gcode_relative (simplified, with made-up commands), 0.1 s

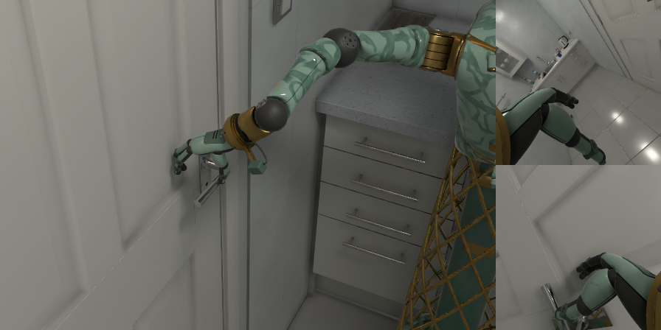R 483 -478 1069, -11 -24 -96, 30 -93 20, 65, tips 13 -1 104, 18 80 105, 4 72 106. L 378 23 1186, 0 0 -100, -100 0 0, 81, tips 13 10 103, 18 -89 104, 3 -89 105. Camera 1345 48 1839, -72 -36 -60, -45 89 1

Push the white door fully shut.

T1 G91 G1 X0.1 Y0.1 Z0.0 A0.0 B0.0 C0.0 S73.4
T1 M100 (middle) 0.0 1.8 -0.5
T2 G91 G1 X0.0 Y0.1 Z0.0
